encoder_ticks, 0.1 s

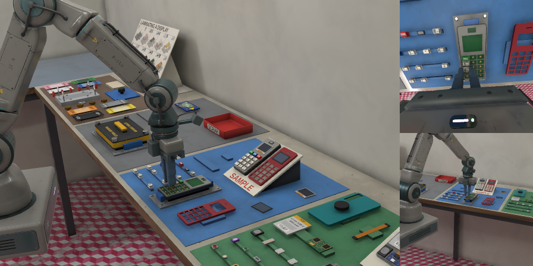R joints -6 23 -20 115 11 44 -38, 493 -84 45, 0 0 -100, 30 -95 0, 13. Torso joints 411. Base. Camera 404 -1283 631, 13 92 -36, 98 -17 -7
1982,2306,1819,3361,2173,2545,1610,13,411,0,0,2048

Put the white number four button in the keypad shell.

1982,2309,1820,3362,2175,2542,1609,11,411,0,0,2048
